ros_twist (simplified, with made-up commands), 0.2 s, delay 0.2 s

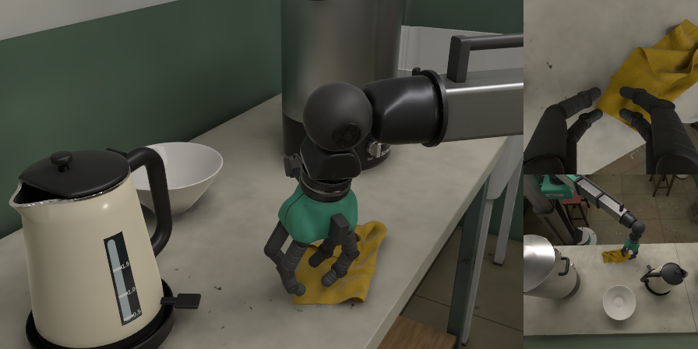R 578 -640 33, -12 -20 -97, -85 52 0, 26, tips 18 -21 146, 18 21 147, -18 20 146, -18 -21 146. Camera 1111 -345 479, -74 -51 -44, -55 83 -3

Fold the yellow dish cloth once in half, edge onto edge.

twist: {linear: {x: 0.000, y: 0.000, z: -0.003}, angular: {x: 0.00, y: 0.00, z: 0.00}}
gripper: {position: 0.026}
thumb: {thumb_x: 0.000, thumb_y: 0.000, thumb_z: 0.000}
index: {index_x: 0.000, index_y: 0.000, index_z: 0.000}
middle: {middle_x: 0.000, middle_y: 0.000, middle_z: 0.000}
ring: {ring_x: 0.000, ring_y: 0.000, ring_z: 0.000}
